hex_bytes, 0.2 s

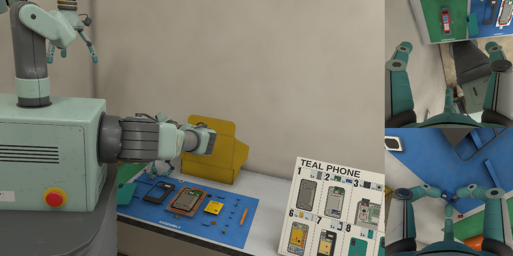R -99 665 1246, 0 100 0, -100 0 1, 33, tips 0 -25 132, 21 12 133, -21 12 132. L -398 171 1110, 0 100 0, 100 0 7, 142, tips 0 82 147, 71 -41 147, -71 -41 147. Base. Camera 666, 2 33 94, 100 -7 0

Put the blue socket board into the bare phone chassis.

800800800800800800D358008408007CB7E780083B7E77FE800800800800800800000800800800800800800800800800800800800
